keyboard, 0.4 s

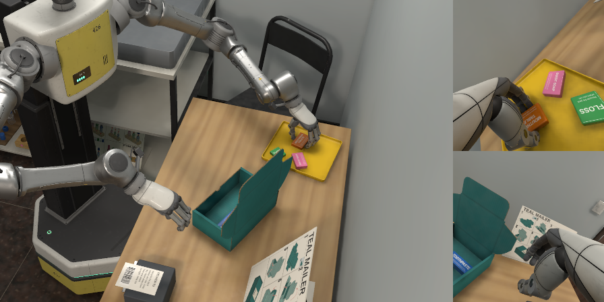R -79 1159 866, 29 96 4, 85 -24 -47, 36, tips 14 25 134, 25 77 135, 6 77 135, -11 78 131. L 343 1357 1382, 0 100 0, -83 0 56, 45, tips 14 -20 134, 25 -82 135, 7 -82 135, -11 -80 131. Base. Camera 2137, 4 72 70, 100 -5 0

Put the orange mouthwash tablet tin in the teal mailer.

L> x19 thumb 0 -10 -2 index 0 6 -1 middle 0 4 0 ring 0 1 -1
